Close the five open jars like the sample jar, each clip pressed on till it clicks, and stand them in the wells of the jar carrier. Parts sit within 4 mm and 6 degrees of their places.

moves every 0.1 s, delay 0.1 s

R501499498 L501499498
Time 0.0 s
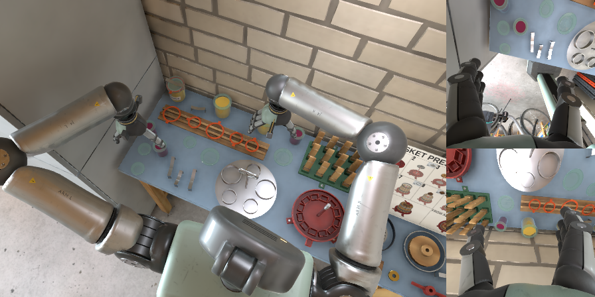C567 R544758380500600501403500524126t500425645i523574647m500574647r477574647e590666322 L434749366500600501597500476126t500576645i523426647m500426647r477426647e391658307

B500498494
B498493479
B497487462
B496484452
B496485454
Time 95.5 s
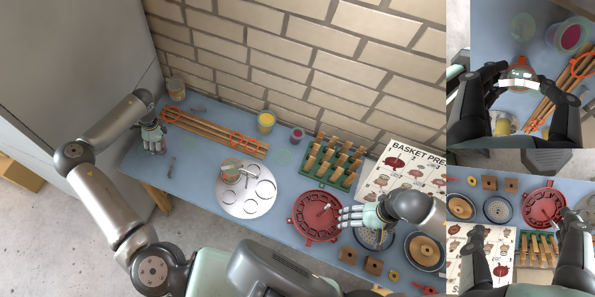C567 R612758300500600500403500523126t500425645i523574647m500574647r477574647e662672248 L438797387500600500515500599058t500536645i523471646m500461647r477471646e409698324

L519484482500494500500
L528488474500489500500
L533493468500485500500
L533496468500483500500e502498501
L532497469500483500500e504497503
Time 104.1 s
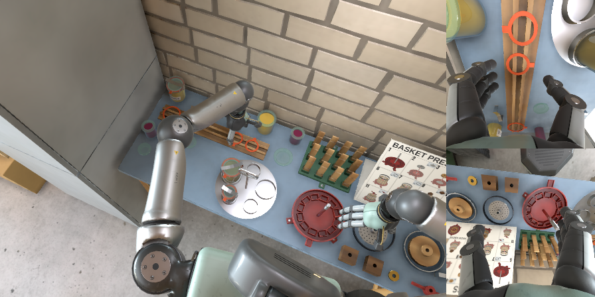C567 R612758300500600500403500523126t500425645i523574647m500574647r477574647e662672247 L515803401500600499459499409081t500550645i523451646m500451647r477452647e471706348

hold
hold
L500507499500496500500
L501515499500492500500
L500520498
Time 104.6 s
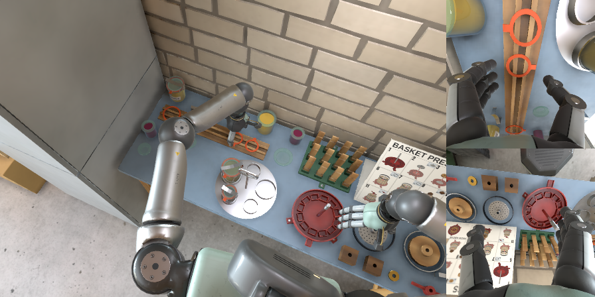C567 R612758300500600500403500523126t500425645i523574647m500574647r477574647e662672247 L515807401500600500464500407081t500550645i523451646m500451647r477452647e472708348

L499520498501498499500
L499516498
L499510499
L499505499500500500500
hold
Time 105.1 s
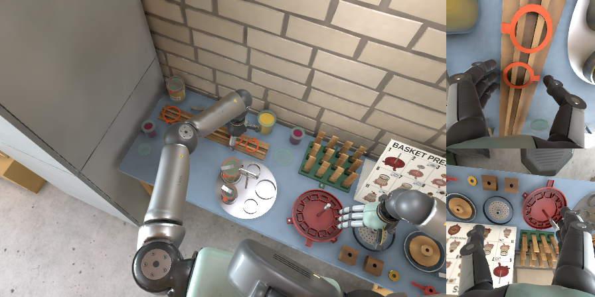C567 R612758300500600500403500523126t500425645i523574647m500574647r477574647e662672247 L516817401500600500469500405081t500550645i523451646m500451647r477452647e473715347

hold
hold
Lt500497500i500504500m500504500r500503500
Lt500494500i500507500m500507500r500507500
Lt500490500i500510500m500510500r500510500
Lt500491500i500505500m500505500r500505500
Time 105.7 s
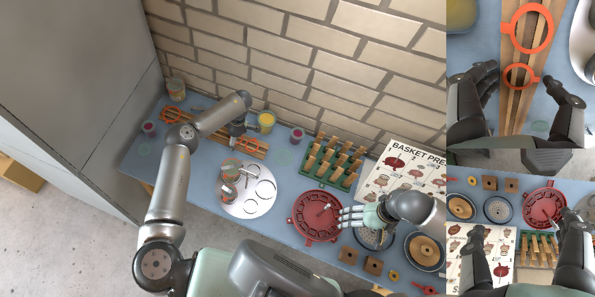C567 R612758300500600500403500523126t500425645i523574647m500574647r477574647e662672247 L516817401500600500469500405077t500548645i523454646m500454646r477454647e474715347

Li500505500m500505500r500505500
Lt500504500i500500501m500501500r500500499
hold
Lt500501500i500503500m500504500r500503500
hold
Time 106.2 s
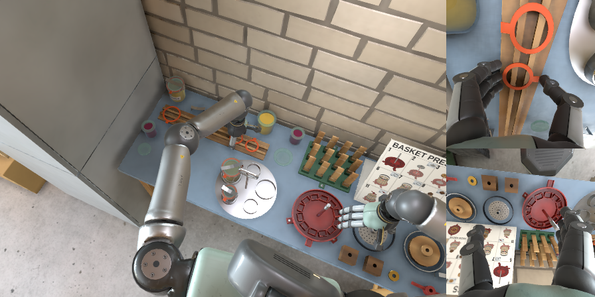C567 R612758300500600500403500523126t500425645i523574647m500574647r477574647e662672247 L516817401500600500469500405067t500544645i523460647m500460647r477460646e474715347

hold
L499496499t500499500i500500499m500501500r500500501e504496500
L499489499t500499500
L493483499500501500500t500498500i500501500m500501500r500501500
L482481500500502500500
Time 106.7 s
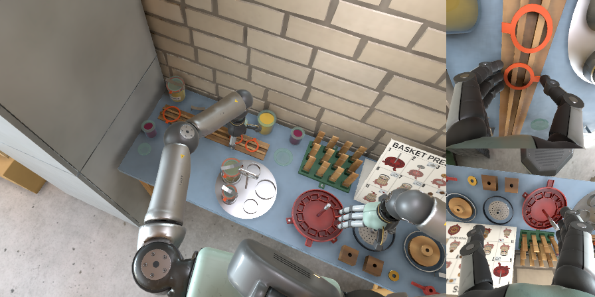C567 R612758300500600500403500523126t500425645i523574647m500574647r477574647e662672247 L516816401500600500469500405064t500544645i523463646m500462647r477462647e473713348

L469483502500504500500
L457485503500506500500
L451488504499508500500t500498500m500502500
L449490504499509500500e469488498
L450491503500510500500r500501500
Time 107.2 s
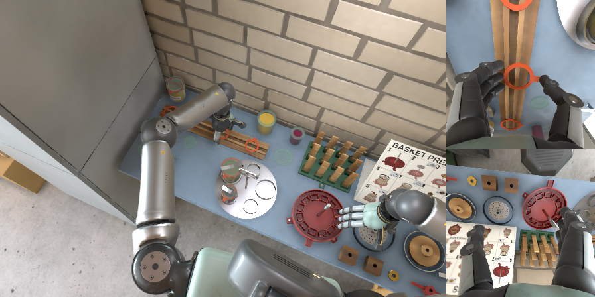C567 R612758300500600500403500523126t500425645i523574647m500574647r477574647e662672247 L498807402500600500460500408063t500543645i523464646m500462647r477464647e457706347

L450490503500511500500i500501500
L450491504500511500500
L450491505500511500500r500501500
L449492504499512500500t500498500
L449491504500512500500
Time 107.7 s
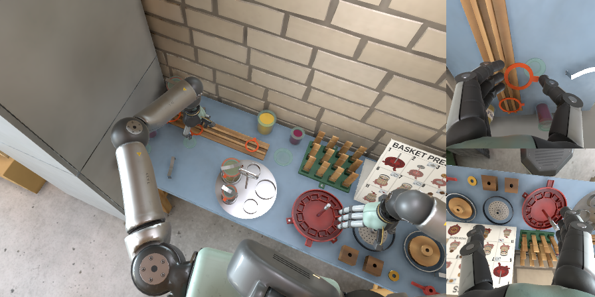C567 R612758300500600500403500523126t500425645i523574647m500574647r477574647e662672247 L474803404500600500444500417061t500542645i523464646m500463647r477464647e440701343

L450491503500511500500i500501500m500502500
L450491503500511500500r500501500
L450491504500510500500
L452491504500509501500
L455491504500508501500i500501500e492503497
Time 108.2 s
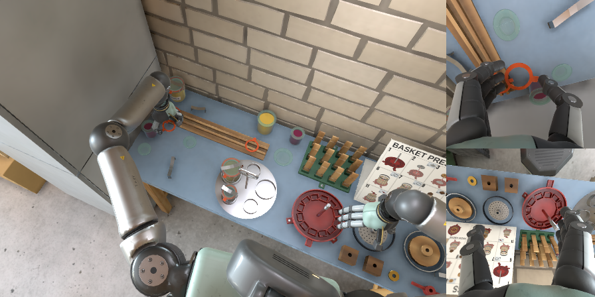C567 R612758300500600500403500523126t500425645i523574647m500574647r477574647e662672247 L444798406501600500426500432059t500541645i523465647m500464647r477465647e429698338

L461492503500506500500e494505498
L469495501500504500500
L478495501500503501500r500501500
L487496500
hold
